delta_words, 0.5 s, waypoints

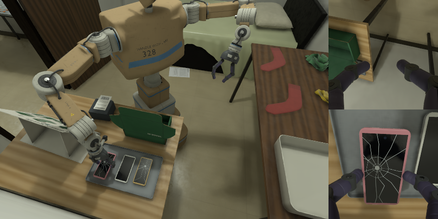R -300 840 304, 0 100 -7, 96 -2 -27, 58, tips 0 -38 146, 0 37 146. L 295 631 697, -33 86 -38, 94 29 -16, 40, tips 0 29 146, 0 -28 147. Base. Camera 895, 0 79 61, 100 0 0

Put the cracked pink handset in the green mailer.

R right 87 up 158 away 30 tipnear 1 tipright 6 close 15t500516497i500478496 L right 0 open 1t500500500i500500500 B500500500
